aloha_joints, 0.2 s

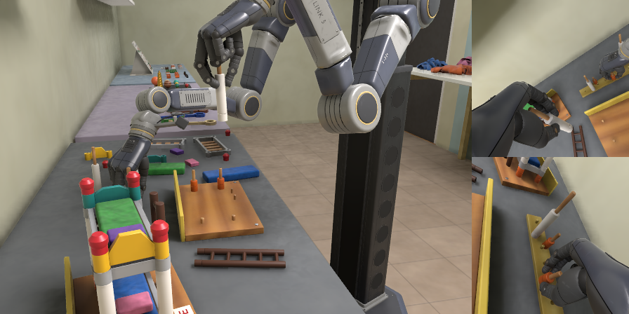R joints -2 32 -5 64 18 -61 -26, 611 -105 33, 1 0 -100, 87 49 1, 13, tips 15 32 124, 24 59 125, 6 60 125, -10 40 66, -21 39 59. L joints 10 53 -17 103 23 -114 4, 522 139 325, 0 1 -100, -95 31 0, 9, tips 15 -35 124, 23 -59 125, 5 -60 125, -10 -43 56, -22 -42 50. Torso joints 580. Base. Camera 929 761 426, -55 -78 -32, -82 58 -1
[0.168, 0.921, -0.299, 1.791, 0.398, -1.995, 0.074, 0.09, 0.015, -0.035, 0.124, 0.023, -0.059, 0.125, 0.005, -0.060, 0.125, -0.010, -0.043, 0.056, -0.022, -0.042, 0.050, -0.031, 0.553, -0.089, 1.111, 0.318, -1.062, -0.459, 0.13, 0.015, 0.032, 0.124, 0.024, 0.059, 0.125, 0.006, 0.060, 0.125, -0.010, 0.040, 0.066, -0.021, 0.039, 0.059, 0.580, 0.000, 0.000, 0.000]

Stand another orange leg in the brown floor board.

[0.168, 0.921, -0.299, 1.791, 0.398, -1.995, 0.074, 0.00, 0.017, -0.054, 0.117, 0.022, -0.048, 0.122, 0.005, -0.051, 0.121, -0.010, -0.042, 0.056, -0.022, -0.042, 0.050, -0.030, 0.553, -0.089, 1.114, 0.317, -1.066, -0.458, 0.00, 0.016, 0.041, 0.121, 0.023, 0.054, 0.123, 0.006, 0.056, 0.123, -0.010, 0.040, 0.063, -0.020, 0.039, 0.056, 0.580, 0.000, 0.000, 0.000]
